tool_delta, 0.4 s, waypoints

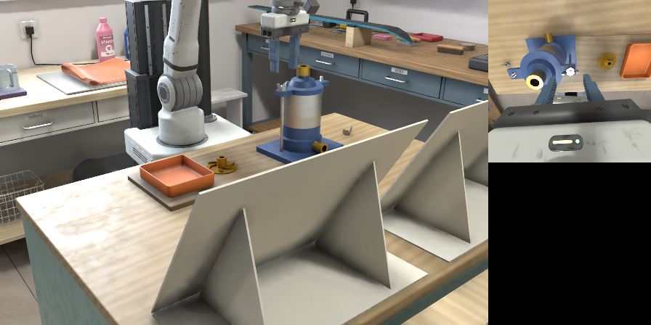R 93 285 1250, 0 100 1, -76 0 -65, 49. Camera 532, 0 39 92, 100 0 0

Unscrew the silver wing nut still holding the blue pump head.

R500501508500500499500
